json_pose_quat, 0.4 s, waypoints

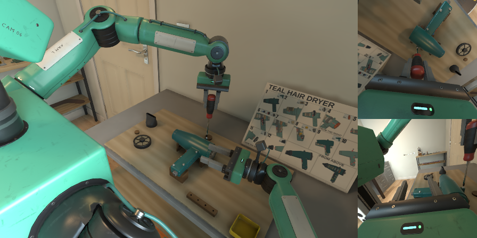R 471 -176 176, -17 99 0, 99 17 -1, 56. L 627 -78 250, 0 -1 -100, -44 90 0, 29. Base. Camera 39 -394 651, 64 51 -58, 63 -77 2
{"right": {"position": [0.471, -0.176, 0.176], "rotation": [0.544, -0.457, -0.539, -0.453], "gripper": 0.056}, "left": {"position": [0.627, -0.078, 0.250], "rotation": [0.002, 0.226, -0.974, 0.002], "gripper": 0.029}, "base": [0.000, 0.000, 0.000]}

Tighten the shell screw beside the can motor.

{"right": {"rotation": [0.544, -0.456, -0.539, -0.453]}, "left": {"position": [0.630, -0.080, 0.250], "rotation": [0.004, 0.587, -0.809, 0.002], "gripper": 0.000}}
